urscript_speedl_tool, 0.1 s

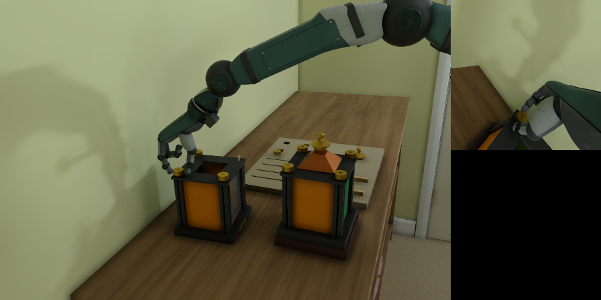R -132 401 867, -2 100 1, -98 -2 21, 14, tips 16 26 125, 17 67 126, 6 44 69. Base. Camera 1353, -2 38 92, 100 6 0

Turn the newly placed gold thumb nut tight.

speedl(in_tool([0.000, 0.000, 0.000, 0.00, 0.00, 0.00]), a=5)
rq_move(234)
set_thumb([-0.042, 0.034, -0.001])
set_index([0.037, -0.037, -0.002])
set_middle([0.000, 0.000, 0.000])
set_base([0.000, 0.000, 0.00])
